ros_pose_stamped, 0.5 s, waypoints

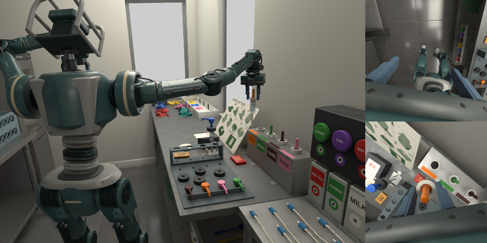R 360 -750 358, 19 -8 -98, -42 -91 -1, 40. L 322 144 487, 0 0 -100, 0 -100 0, 110. Base. Camera -862 -495 595, 96 9 -28, 8 -100 -5
right_pose: {position: {x: 0.3601, y: -0.7499, z: 0.3575}, orientation: {x: 0.972, y: -0.214, z: 0.100, w: 0.018}}
right_gripper: {position: 0.0396}
left_pose: {position: {x: 0.3218, y: 0.1440, z: 0.4874}, orientation: {x: 1.000, y: 0.000, z: 0.000, w: 0.000}}
left_gripper: {position: 0.1100}
base: {forward: 0.0000, left: 0.0000, turn_left: 0.000}

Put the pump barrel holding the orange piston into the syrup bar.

right_pose: {position: {x: 0.3602, y: -0.7497, z: 0.3576}, orientation: {x: 0.972, y: -0.213, z: 0.100, w: 0.018}}
right_gripper: {position: 0.0366}
left_pose: {position: {x: 0.3219, y: 0.1441, z: 0.4874}, orientation: {x: 1.000, y: 0.000, z: 0.000, w: 0.000}}
base: {forward: 0.0082, left: -0.0308, turn_left: 0.000}
